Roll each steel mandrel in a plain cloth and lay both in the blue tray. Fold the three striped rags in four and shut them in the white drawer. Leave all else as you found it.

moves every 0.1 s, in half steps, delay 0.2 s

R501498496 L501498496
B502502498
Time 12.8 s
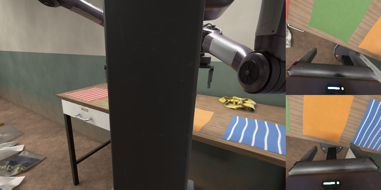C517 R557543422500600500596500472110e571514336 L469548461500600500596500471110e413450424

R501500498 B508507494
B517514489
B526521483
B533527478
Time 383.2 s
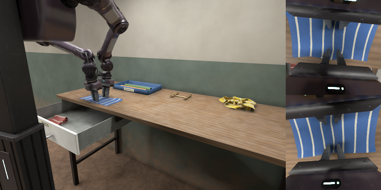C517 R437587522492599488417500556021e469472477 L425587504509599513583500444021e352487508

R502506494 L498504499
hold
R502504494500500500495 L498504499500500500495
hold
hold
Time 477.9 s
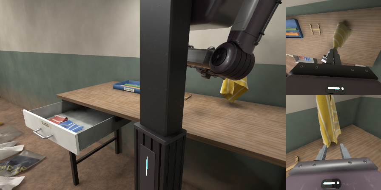C517 R605540465580544540545500411043e564510366 L631490483472596504573524435002e576403477

L497500497497496503500
hold
hold
hold
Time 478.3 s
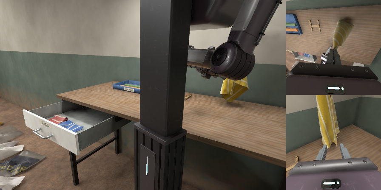C517 R605540465580544540545500411043e564510366 L632490483470595500574524437002e578405475

hold
hold
hold
hold
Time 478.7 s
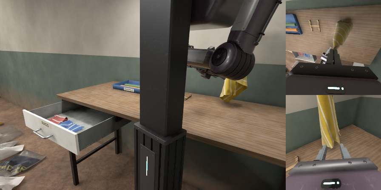C517 R605540465580544540545500411043e564510366 L632490483470595500574524437002e578405475

hold
hold
hold
hold
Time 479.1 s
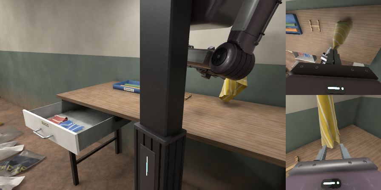C517 R605540465580544540545500411043e564511366 L632490483470595500574524437002e578405475

hold
hold
hold
hold
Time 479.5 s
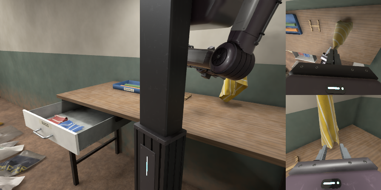C517 R605540465580544540545500411043e564511366 L632490483470595500574524437002e578405475

hold
hold
hold
hold
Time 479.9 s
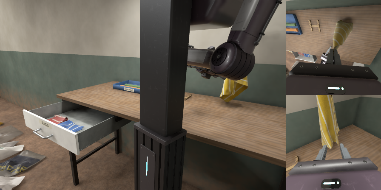C517 R605540465580544540545500411043e564511366 L632490483470595500574524437002e578405475

hold
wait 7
L496498499502500501500
L496498499504500500500
L496498499505500498500
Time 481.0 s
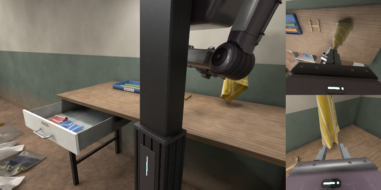C517 R605540465580544540545500411043e564511366 L632490483470595500574524437002e578405475

L496500499505500498500
L496500499506500496500
L496500499508500497500
L496498499508500497500
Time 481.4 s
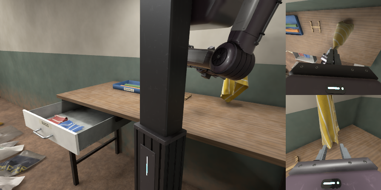C517 R605540465580544540545500411043e564511366 L631490483471596504574525438002e577404476

L496498499508502497500
L496500499508502497500
L496500499505500498500
L498498499505500498500
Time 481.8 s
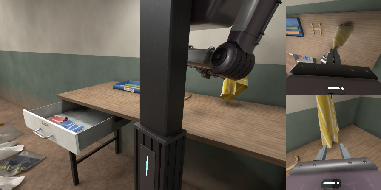C517 R605540465580544540545500411043e564510366 L631490483473596509574527439002e576403477

L498498499
L497498497503500499500
hold
hold
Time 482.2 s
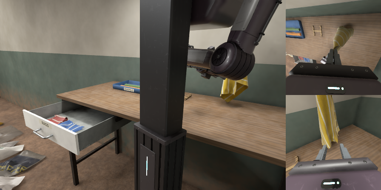C517 R605540465580544540545500411043e564511366 L631490483475596513574528439002e576402477

hold
hold
L498500499
hold
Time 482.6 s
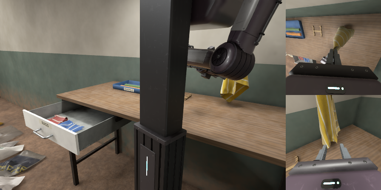C517 R605540465580544540545500411043e564511366 L631490483475596514574528439002e576402477

hold
L496498499
hold
hold
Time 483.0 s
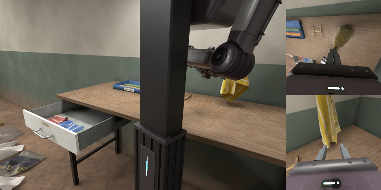C517 R605540465580544540545500411043e564511366 L631490483475596513574528439002e576402477

hold
hold
hold
hold
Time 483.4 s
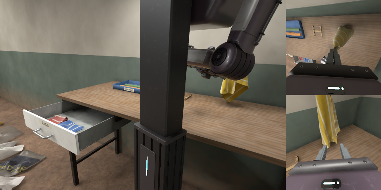C517 R605540465580544540545500411043e564511366 L631490483475596513574528439002e576402477

hold
hold
hold
hold
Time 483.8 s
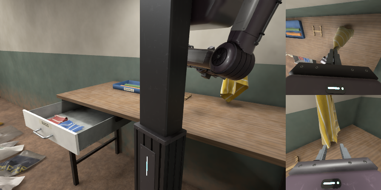C517 R605540465580544540545500411043e564511366 L631490483475596513575528439002e576402477

hold
hold
hold
hold
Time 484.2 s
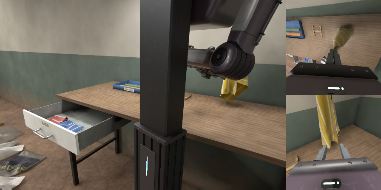C517 R605540465580544540545500411043e564511366 L631490483475596513574528439002e576402477

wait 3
R504498500499498497496
R513498501497496497490e500500494
R523496501491492494500e495498490
R532496500488490491484e496498488
R539494500487488490500e501500487
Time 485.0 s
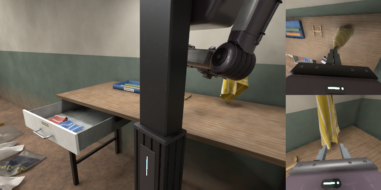C517 R608539466580543541548496412043e564510365 L631490483475596513574528439002e576402477

R540494503487488490494e504500489
R538496502489490489500e514504493
R535498503490490492500
R530500505493492495500
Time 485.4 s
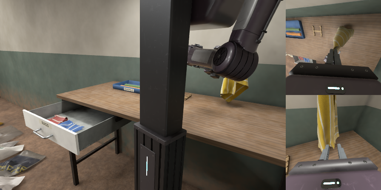C517 R617539466580541544554484418026e565510362 L631490483475596514575528439002e576402477

R525502508497496497500
R520508508
R518508509
R515508510
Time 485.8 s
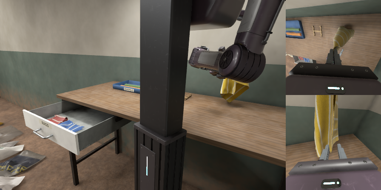C517 R624540468579541546557479420026e569512363 L631490483475596514574528439002e576402477

R515508510
R515508510
R514506508
R511506504
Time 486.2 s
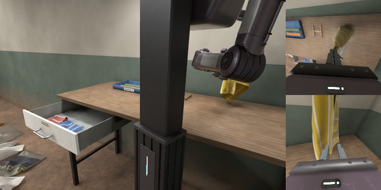C517 R628542471579541546557479420026e571512365 L631490483475596513574528439002e576402477

R506502502
R502500501
hold
hold
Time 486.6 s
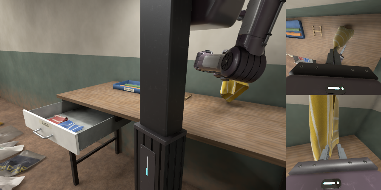C517 R630543472579541546557479420026e572513366 L631490483475596513574528439002e576402477

hold
hold
R496498500
hold
hold
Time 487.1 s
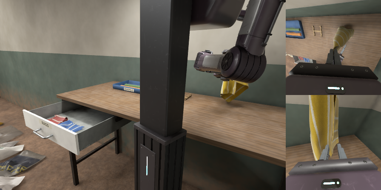C517 R630543472579541546557479420026e572513366 L631490483475596513575528439002e576402477

hold
R498498499498500499474
hold
hold
hold
